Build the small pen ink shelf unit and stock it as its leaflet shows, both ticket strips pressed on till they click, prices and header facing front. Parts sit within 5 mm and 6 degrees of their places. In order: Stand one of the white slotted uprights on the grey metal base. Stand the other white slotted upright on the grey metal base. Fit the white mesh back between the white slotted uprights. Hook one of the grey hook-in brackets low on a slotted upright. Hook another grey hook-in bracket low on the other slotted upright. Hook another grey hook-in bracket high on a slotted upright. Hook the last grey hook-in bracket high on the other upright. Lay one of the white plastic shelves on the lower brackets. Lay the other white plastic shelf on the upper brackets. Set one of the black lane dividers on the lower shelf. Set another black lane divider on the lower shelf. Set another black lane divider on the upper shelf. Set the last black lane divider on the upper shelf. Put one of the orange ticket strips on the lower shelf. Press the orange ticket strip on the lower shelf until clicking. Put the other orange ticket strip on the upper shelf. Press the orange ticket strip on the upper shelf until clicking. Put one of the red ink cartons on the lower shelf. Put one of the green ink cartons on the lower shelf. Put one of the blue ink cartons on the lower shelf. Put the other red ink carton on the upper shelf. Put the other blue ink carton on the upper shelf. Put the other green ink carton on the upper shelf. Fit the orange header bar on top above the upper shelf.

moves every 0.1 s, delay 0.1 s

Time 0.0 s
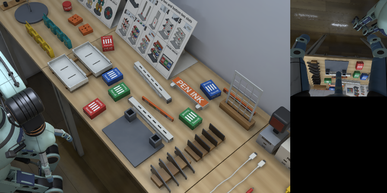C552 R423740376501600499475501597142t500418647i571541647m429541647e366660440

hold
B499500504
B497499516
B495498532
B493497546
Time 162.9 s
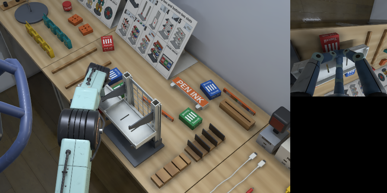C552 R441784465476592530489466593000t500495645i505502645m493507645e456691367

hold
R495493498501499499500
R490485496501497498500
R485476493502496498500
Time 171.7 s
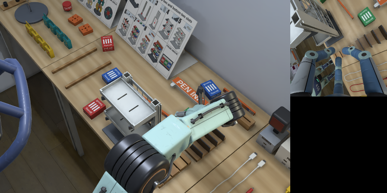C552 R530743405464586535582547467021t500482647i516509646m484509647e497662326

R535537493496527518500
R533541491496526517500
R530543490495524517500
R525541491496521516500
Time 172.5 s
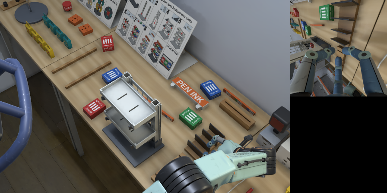C552 R556778400455571554507563423021t500482647i516509646m484509647e521689327

R498514504499503502500
R498506502
R499502501
hold
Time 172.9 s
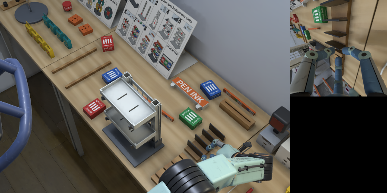C552 R556785401455570556500562422021t500482647i516509646m484509647e522693328

hold
R497504503
R494509507
R492513510499500499500
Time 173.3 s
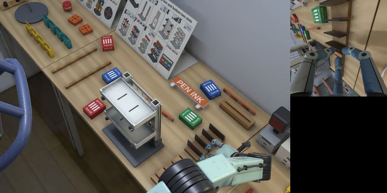C552 R555786402455570556500562422021t500482647i516509646m484509647e522694329

R491515512
R492513510
R494509507
R497504503
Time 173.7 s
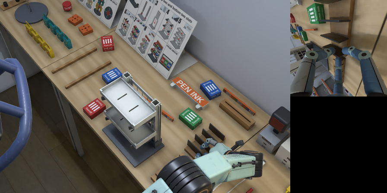C552 R552792407456571555500561421021t500482647i516509646m484509647e521697332

hold
R500500500
Rt500505500i496497500m505497500
hold
Rt500505500i496497500m505497500
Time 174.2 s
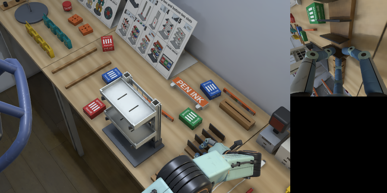C552 R551793407456571555500562421017t500484647i514508647m485508647e521697333

Rt500505500i496497500m506497500
Rt500505500i496498500m505497500
Rt500505500i495498500m506497499
Rt500506500i495498500m501500499
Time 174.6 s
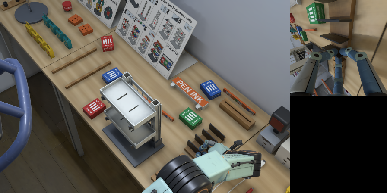C552 R551792407456571555500562421007t500489647i510505647m490506648e521697333

Rt500505499i499500499m503498498
Rt500513492i484491489m520489487
Rt500523483i471484475m534480472
Rt500530475i464480463m541476457
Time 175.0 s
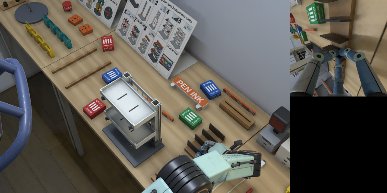C552 R551793407456571555500561421001t500493646i507503645m490506647e521697333

Rt500529477m540476458
hold
Rt500529477m539477460
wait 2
R501491500
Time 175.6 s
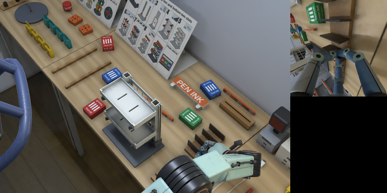C552 R551793407456571555500561421000t500494645i505502644m491506647e521697333

R501481500
R500474500
R499472500
R500475500
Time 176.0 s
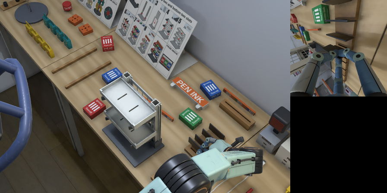C552 R551786407456571555500562421000t500494645i505502644m491506647e520693332

R500483500
R500491500
hold
hold
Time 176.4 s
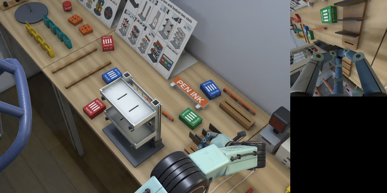C552 R551778407456571555500561421000t500494645i505502644m491506647e518688330

hold
R500491504500499498500
R499481507500498495500
R496472511501497491500
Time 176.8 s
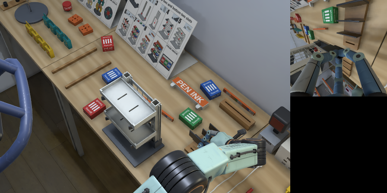C552 R551775408457572555502562421000t500494645i505502644m491506647e517687330

R493465514501495489500
R489456517501494487500
R484449520501493485500
R478447521502492484500
